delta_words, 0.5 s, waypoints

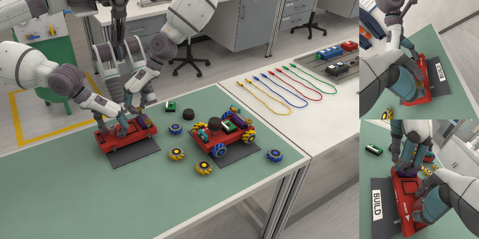R -257 704 782, 0 100 0, 98 0 -18, 38, tips 21 29 153, 34 87 154, 9 87 154. L -169 673 884, -3 100 -4, 73 4 68, 17, tips 23 -39 153, 33 -75 153, 9 -78 153. Base. Camera 780, -1 64 77, 100 1 0

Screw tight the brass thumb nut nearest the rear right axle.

R left 2 down 12 tipaway 0 close 3t501503500i501501500m500500500 L up 1 near 4 tipaway 1 cw 57 tipleft 1 close 14t498487496i500502499m500504498 B500500500
